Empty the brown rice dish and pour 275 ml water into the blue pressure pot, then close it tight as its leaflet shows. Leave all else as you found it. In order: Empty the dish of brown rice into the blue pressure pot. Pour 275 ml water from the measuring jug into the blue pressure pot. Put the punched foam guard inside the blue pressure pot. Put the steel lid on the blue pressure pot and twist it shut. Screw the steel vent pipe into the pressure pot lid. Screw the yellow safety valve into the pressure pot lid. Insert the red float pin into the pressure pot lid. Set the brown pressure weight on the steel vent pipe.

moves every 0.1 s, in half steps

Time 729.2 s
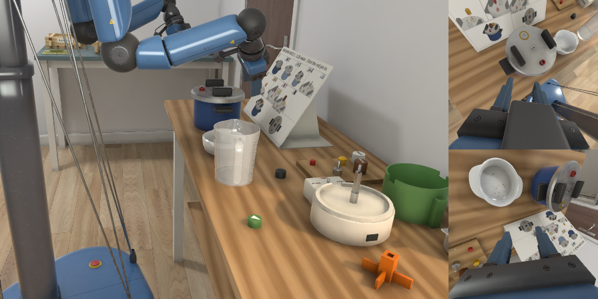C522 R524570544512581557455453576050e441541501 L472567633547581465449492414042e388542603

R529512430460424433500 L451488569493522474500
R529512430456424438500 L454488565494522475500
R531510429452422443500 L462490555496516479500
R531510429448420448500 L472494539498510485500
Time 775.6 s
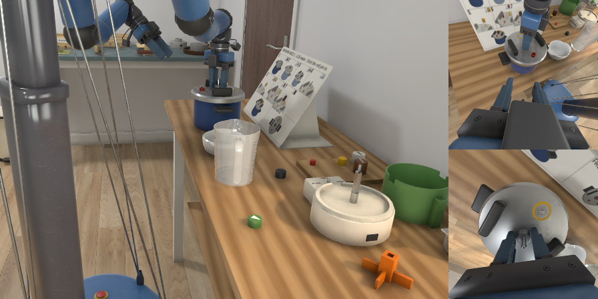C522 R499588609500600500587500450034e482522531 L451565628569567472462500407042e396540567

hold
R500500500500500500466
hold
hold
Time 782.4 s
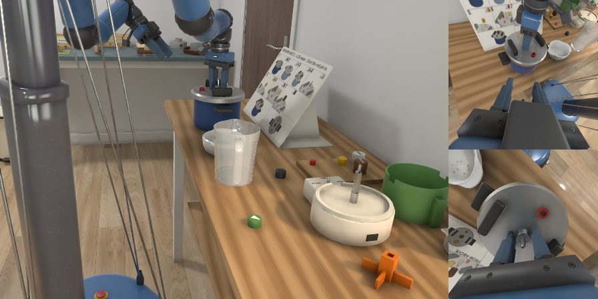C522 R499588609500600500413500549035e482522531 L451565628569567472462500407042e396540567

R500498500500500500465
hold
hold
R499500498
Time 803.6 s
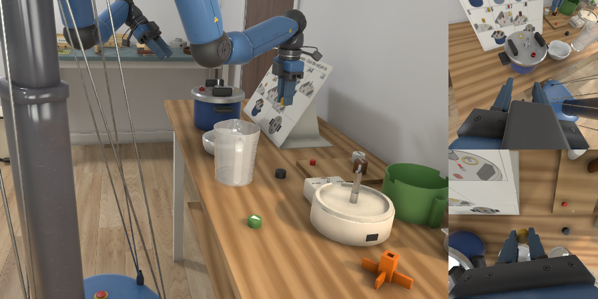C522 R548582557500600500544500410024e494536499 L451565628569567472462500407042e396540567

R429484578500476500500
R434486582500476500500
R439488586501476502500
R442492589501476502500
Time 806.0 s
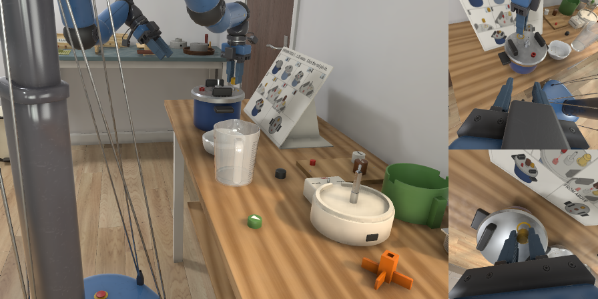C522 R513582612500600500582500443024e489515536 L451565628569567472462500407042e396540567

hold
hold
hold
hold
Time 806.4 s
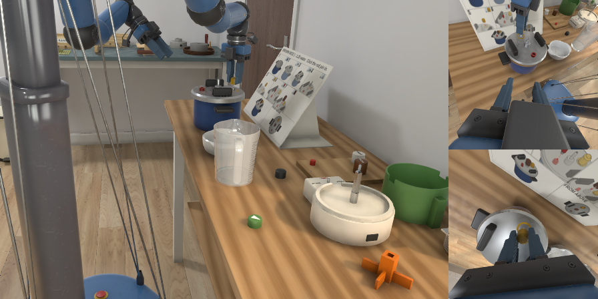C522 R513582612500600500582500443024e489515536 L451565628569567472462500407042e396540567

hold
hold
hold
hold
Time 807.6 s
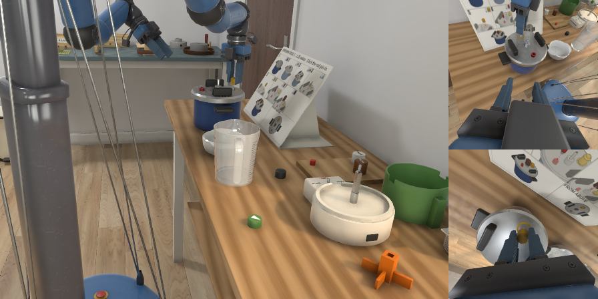C522 R513582612500600500582500443024e489515536 L451565628569567472462500407042e396540567

hold
hold
hold
hold
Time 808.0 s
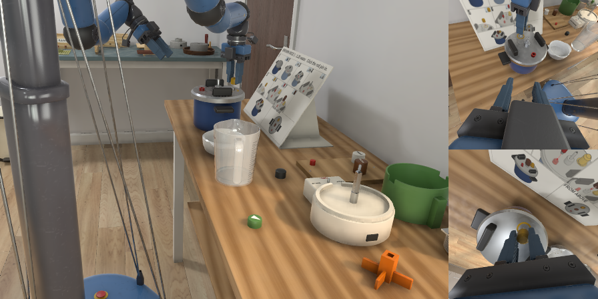C522 R513582612500600500582500443024e489515536 L451565628569567472462500407042e396540567

hold
hold
hold
hold
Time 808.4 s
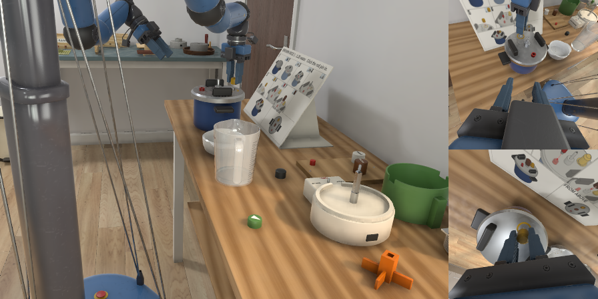C522 R513582612500600500582500443024e489515536 L451565628569567472462500407042e396540567

hold
hold
hold
hold
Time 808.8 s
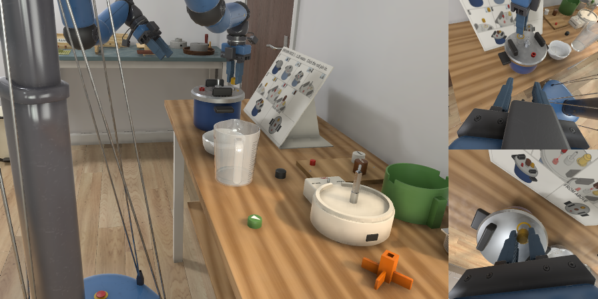C522 R513582612500600500582500443024e489515536 L451565628569567472462500407042e396540567

hold
hold
hold
hold
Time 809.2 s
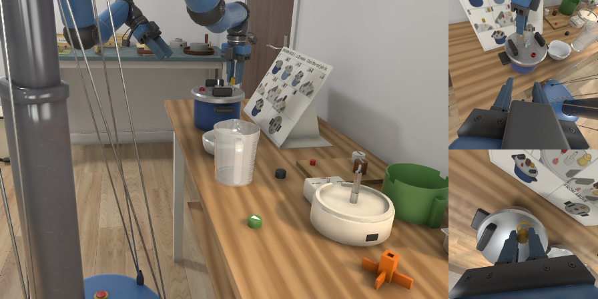C522 R513582612500600500582500443024e489515536 L451565628569567472462500407042e396540567

hold
hold
hold
hold
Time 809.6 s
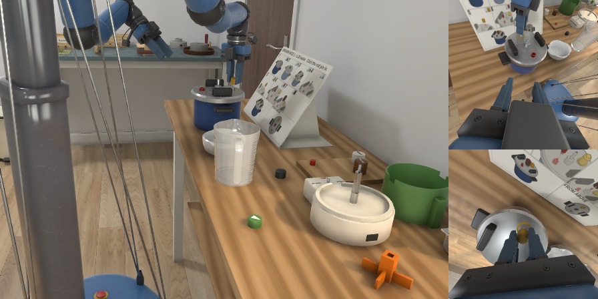C522 R513582612500600500582500443024e489515536 L451565628569567472462500407042e396540567

hold
hold
hold
hold
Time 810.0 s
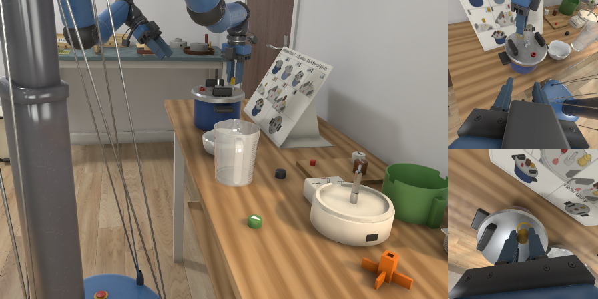C522 R513582612500600500582500443024e489515536 L451565628569567472462500407042e396540567

hold
R501508497
R501518497
R502518499
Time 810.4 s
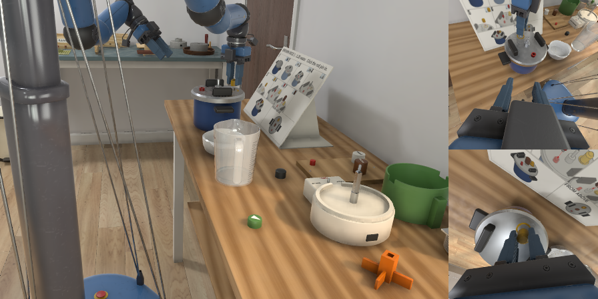C522 R513584612500600500582500443024e489516536 L451565628569567472462500407042e396540567

R500512500
R500512500
R500512500
hold
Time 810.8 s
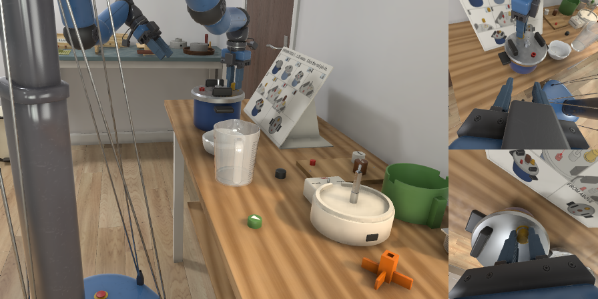C522 R513587612500600500582500443024e489515537 L451565628569567472462500407042e396540567

hold
hold
hold
hold
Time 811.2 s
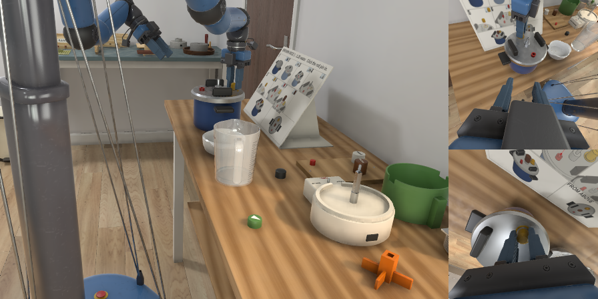C522 R513587612500600500582500443024e489515537 L451565628569567472462500407042e396540567

hold
hold
hold
R500502500500544500500
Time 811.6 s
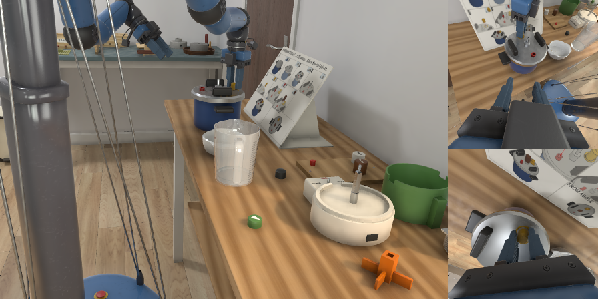C522 R513587612500600500582500443024e489515537 L451565628569567472462500407042e396540567

R500502500500590500500
R500502500500608500500
R500502500500610500500
R500502500500608500500
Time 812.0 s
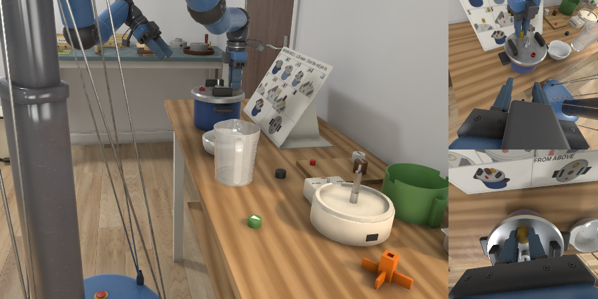C522 R513587612500600500522500403024e489515537 L451565628569567472462500407042e396540567

R500502500500608500500
R500502500500610500500
R500502500500610500500
R500502500500610500500
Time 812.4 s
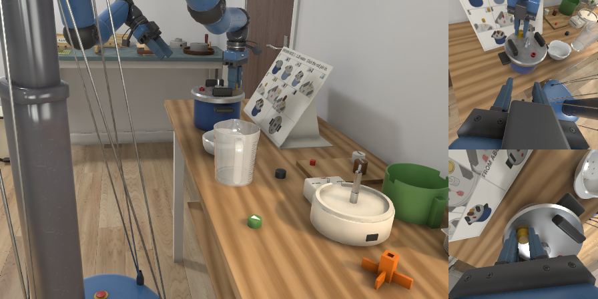C522 R513587612500600500444500417024e489515537 L451565628569567472462500407042e396540567

R499502498500608500500
R499502498502608499500
R499502498500610500500
R499502498500610500500
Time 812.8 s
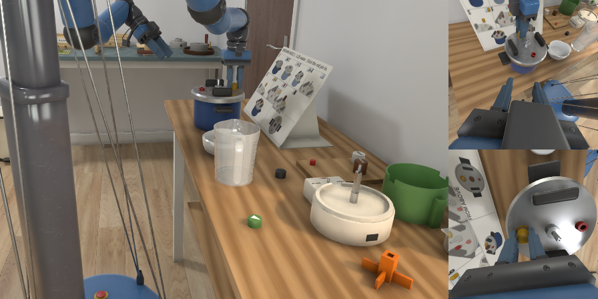C522 R513587612500600500401500485024e489515537 L452565628569567472462500407042e396540567

R499502498502608499500
R499502498500608500500
R499502498500610500500
R499502498500610500500
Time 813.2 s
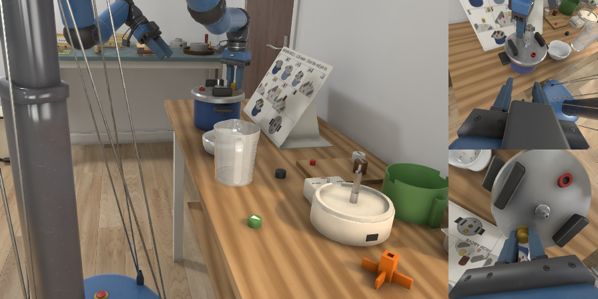C522 R513587612500600500422500562024e489515537 L451565628569567472462500407042e396540567

R499502498500608500500
R499502498500608500500
R499502498500608500500
R499502498500610500500
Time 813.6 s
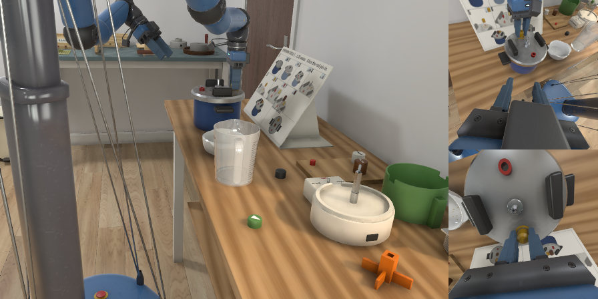C522 R513587612500600500492500600024e489515537 L451565628569567472462500407042e396540567

R499502498500608500500
R499502498500608500500
R499502498500610500500
R499502498500610500500
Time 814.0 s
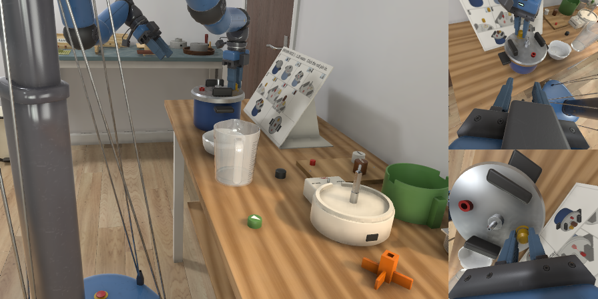C522 R513587612500600500568500573024e490515537 L451565628569567472462500407042e396540567

R500502500502608499500
R500502500502608499500
R500502500500600500510
R500502500500564500500
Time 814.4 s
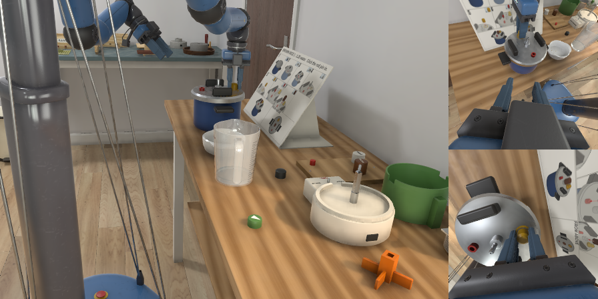C522 R513587612500600500600500502024e490514537 L451565628569567472462500407042e396540567

hold
hold
R500500500502492499500
R500500500502456499500
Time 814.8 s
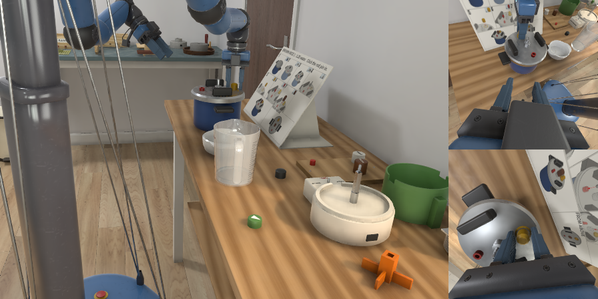C522 R513588612500600500600500495034e489515537 L451565628569567472462500407042e396540567

R499498498500416500500
R500498500500398500500
R500500500500394500500
R500500500499394498500
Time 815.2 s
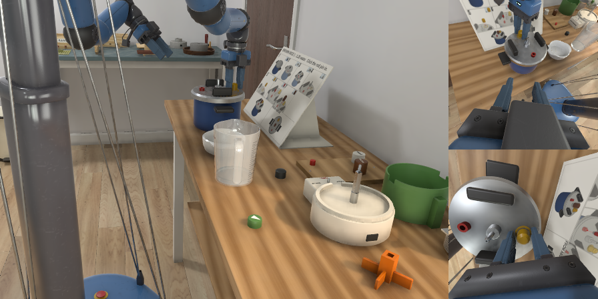C522 R513587612500600500579500562034e489515537 L451565628569567472462500407042e396540567

R500498500499394498500
R500498500500394500500
R500500500498394501500
R499500498498394501500
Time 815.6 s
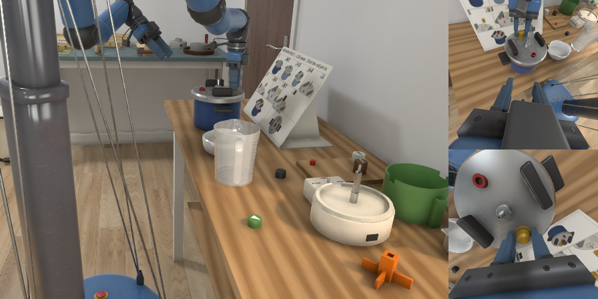C522 R513588612500600500510500600034e489515537 L451565628569567472462500407042e396540567

R500498500500394500500
R500500500500394500500
R500500500500396500500
R500500500500394500500
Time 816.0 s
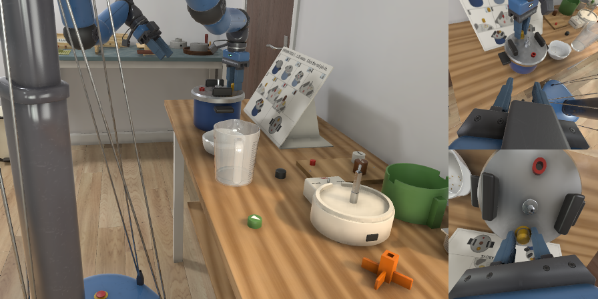C522 R513587612500600500435500576034e489515537 L451565628569567472462500407042e396540567

R499500498500394500500
R499498498500396500500
R500498500500394500500
R500500500499394498500
